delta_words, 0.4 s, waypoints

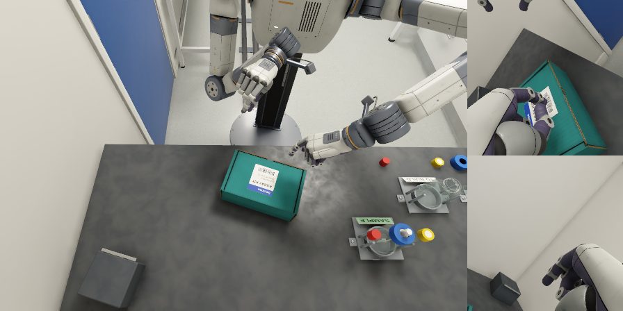R 48 567 445, -45 68 -58, -31 -73 -61, 29, tips 14 17 124, 15 77 125, 6 44 74, -10 40 66, -22 39 60. L 234 650 323, -1 98 -18, 97 -3 -23, 0, tips 33 -78 94, 29 -109 121, 5 -40 64, -10 -38 59, -22 -37 55. Base. Camera 1638, 1 89 46, 100 -1 0

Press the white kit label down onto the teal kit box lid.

R right 0t500500500i500500500m500500500r500500500l500500499 L right 47 up 41 away 10 tipaway 0t500500501i500499500m500500500r500500500l500501501 B500500500
